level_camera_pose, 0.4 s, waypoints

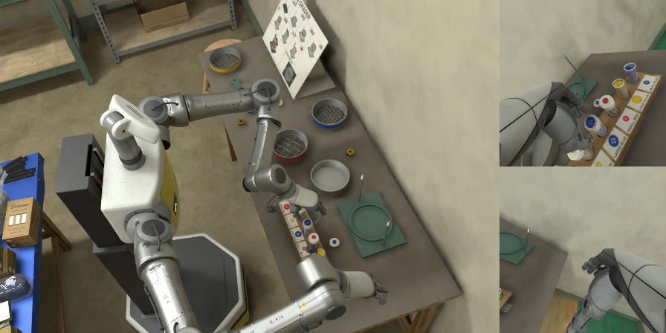R 146 1295 486, 0 100 0, 99 0 10, 104, tips 9 -10 133, 25 112 135, 7 113 135, -11 113 131. L 41 1485 828, 0 100 -1, -99 0 13, 42, tips 14 -22 134, 26 -81 136, 7 -79 135, -12 -45 63. Base. Camera 1597, -8 81 58, 99 10 0
R537824371500600500599500510104t500500500i500500500m500500500r500500500 L510871457500600499401500513042t500500500i500500500m500500500r500500500 B500500500

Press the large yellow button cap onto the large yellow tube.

R536824372 L510867478500600499401500514047t500503500i500498500m500497500r501501507
